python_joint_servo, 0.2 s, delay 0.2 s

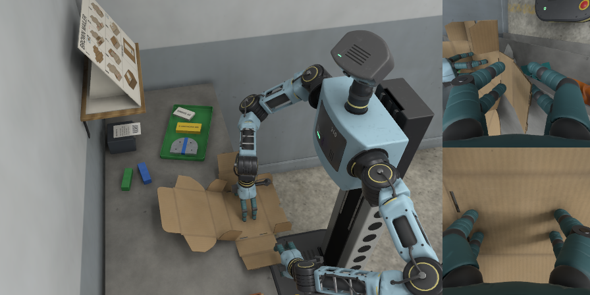R joints 48 25 -76 107 52 -95 -16, 369 -37 15, 0 0 -100, -2 100 0, 104, tips 18 -60 131, 19 60 131, -19 60 131, -19 -60 131. L joints 73 92 -111 124 122 -41 -88, 305 217 57, 2 -71 -71, -1 71 -71, 30, tips 19 23 131, 19 -23 131, -19 -23 131, -19 24 131. Torso joints 727. Base. Camera 624 831 1249, -13 -69 -72, -98 20 -1
right.servo_j([0.840, 0.437, -1.324, 1.863, 0.914, -1.657, -0.279])
right.gripper.move(0.104)
right.move_thumb(0.018, -0.060, 0.131)
right.move_index(0.019, 0.060, 0.131)
right.move_middle(-0.019, 0.060, 0.131)
right.move_ring(-0.019, -0.060, 0.131)
left.servo_j([1.279, 1.599, -1.941, 2.165, 2.132, -0.713, -1.530])
left.gripper.move(0.030)
left.move_thumb(0.019, 0.023, 0.131)
left.move_index(0.019, -0.023, 0.131)
left.move_middle(-0.019, -0.023, 0.131)
left.move_ring(-0.019, 0.024, 0.131)
torso.move(0.727)
base.move(0.000, 0.000, 0.000)

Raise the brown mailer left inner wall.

right.servo_j([0.835, 0.438, -1.329, 1.858, 0.909, -1.648, -0.283])
right.gripper.move(0.102)
right.move_thumb(0.020, -0.059, 0.131)
right.move_middle(-0.019, 0.059, 0.132)
right.move_ring(-0.019, -0.058, 0.131)
left.servo_j([1.385, 1.522, -1.779, 2.283, 2.038, -0.796, -1.148])
left.move_ring(-0.019, 0.023, 0.131)
